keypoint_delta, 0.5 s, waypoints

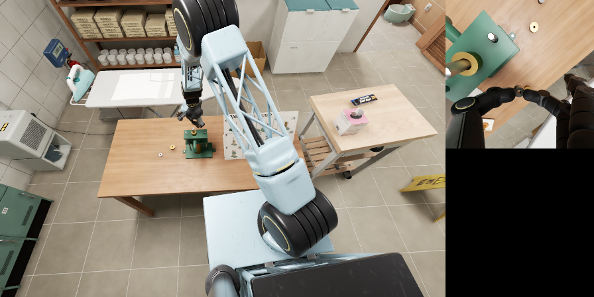R -173 890 683, -10 99 9, -74 -14 66, 13, tips 0 -20 158, 30 96 176, 0 16 160, -30 99 175. Base. Camera 1879, 0 87 49, 100 0 0

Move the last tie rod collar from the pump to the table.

R461602560476496512488497485t500507496i500498501m500488493r500496502 B500500500
